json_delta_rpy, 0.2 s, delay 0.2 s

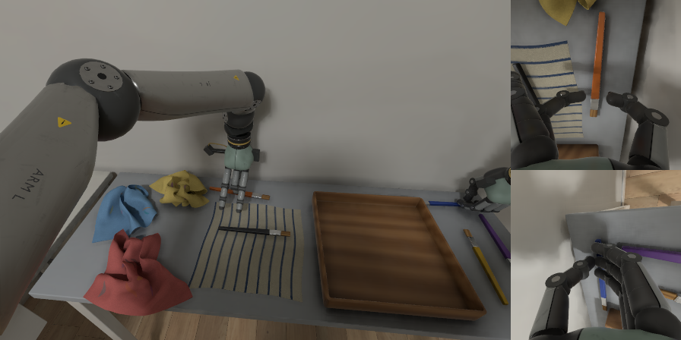R 665 -557 25, 39 1 -92, -92 1 -39, 0, tips 0 -9 145, 23 2 146, 0 5 145, -23 3 146. L 657 95 39, -3 1 -100, 99 -14 -3, 27, tips 0 24 129, 23 -103 129, 0 -21 131, -23 -101 130. Base. Camera 139 6 551, 75 7 -65, 9 -100 0

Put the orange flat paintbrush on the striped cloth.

{"right": {"thumb": {"thumb_x": 0.0, "thumb_y": -1.2, "thumb_z": 0.3}}}
